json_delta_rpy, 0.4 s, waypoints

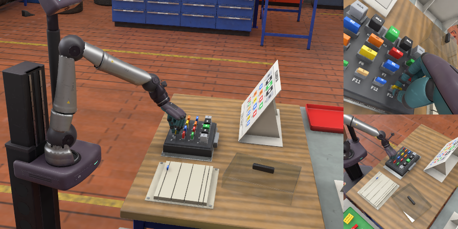R 429 296 70, -1 0 -100, 99 12 -1, 0, tips 15 36 124, 17 53 126, 7 45 63, -10 43 56, -22 42 51. Base. Camera 1056 -1339 935, -34 85 -41, 92 38 3

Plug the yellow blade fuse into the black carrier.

{"arm": {"position": {"x": 9.2, "y": -38.9, "z": 22.6}, "rotation": {"roll": 0.1, "pitch": -0.7, "yaw": 1.0}, "grip": 0.08, "thumb": {"thumb_x": 0.0, "thumb_y": -4.8, "thumb_z": -0.2}, "index": {"index_x": -1.1, "index_y": 8.6, "index_z": -0.7}, "middle": {"middle_x": 0.0, "middle_y": -1.0, "middle_z": 4.4}, "ring": {"ring_x": 0.0, "ring_y": -1.3, "ring_z": 4.4}, "little": {"little_x": 1.0, "little_y": -2.0, "little_z": 5.0}}}
